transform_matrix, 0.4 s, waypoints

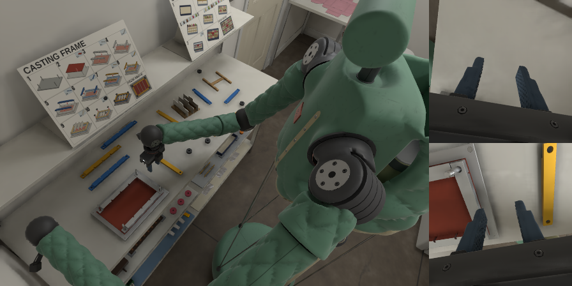R 649 -81 915, 0 0 -100, -39 -92 0, 40. L 844 361 934, 0 0 -100, 96 -28 0, 46. Base. Camera 389 625 2027, 1 -63 -78, -98 -15 12
right matrix: 0.919 -0.394 0.002 0.649 -0.394 -0.919 0.001 -0.081 0.001 -0.002 -1.000 0.915; gripper: 0.040
left matrix: 0.284 0.959 0.001 0.844 0.959 -0.284 -0.002 0.361 -0.002 0.001 -1.000 0.934; gripper: 0.046
base: 0.000 0.000 0.000

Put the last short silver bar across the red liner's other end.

right matrix: 0.956 -0.294 -0.001 0.690 -0.294 -0.956 0.000 -0.237 -0.001 0.000 -1.000 0.873; gripper: 0.043
left matrix: 0.283 0.959 0.001 0.844 0.959 -0.283 0.000 0.361 0.000 0.001 -1.000 0.935; gripper: 0.045
